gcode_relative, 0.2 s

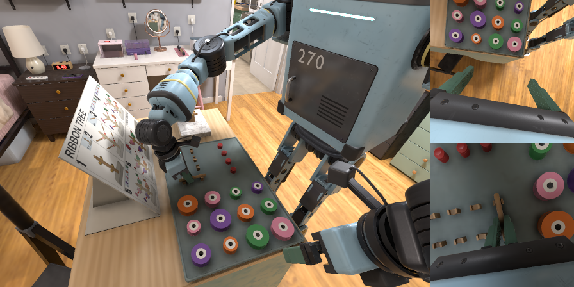R 483 -64 24, -39 10 -92, 16 99 4, 9. L 395 316 191, -9 -36 -93, -97 26 0, 110. Base. Camera 637 368 530, -39 -68 -62, -88 47 4

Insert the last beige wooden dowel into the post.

T1 G91 G1 X-0.2 Y0.1 Z12.9 A-0.1 B-0.4 C0.1 S0.0
